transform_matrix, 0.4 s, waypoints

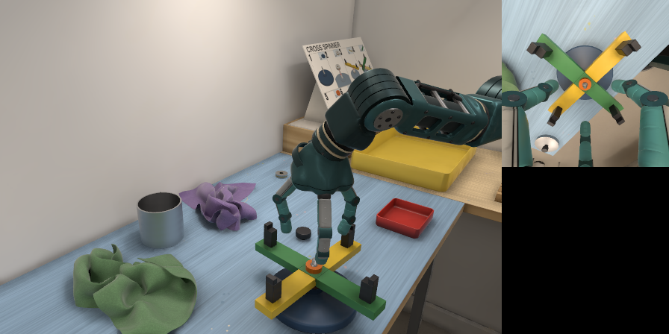R 394 395 138, -1 0 -100, -100 -7 1, 91, tips 0 -55 152, 47 27 153, -46 27 153. Camera 166 890 487, 54 -74 -39, -81 -59 0
matrix: 0.070 -0.998 -0.007 0.394 -0.998 -0.070 0.000 0.395 0.000 0.007 -1.000 0.138; gripper: 0.091; thumb: 0.000 -0.055 0.152; index: 0.047 0.027 0.153; middle: -0.046 0.027 0.153

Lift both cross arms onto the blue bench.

matrix: 0.093 -0.996 -0.003 0.385 -0.996 -0.093 0.001 0.409 -0.001 0.003 -1.000 0.128; gripper: 0.092; middle: -0.047 0.027 0.153
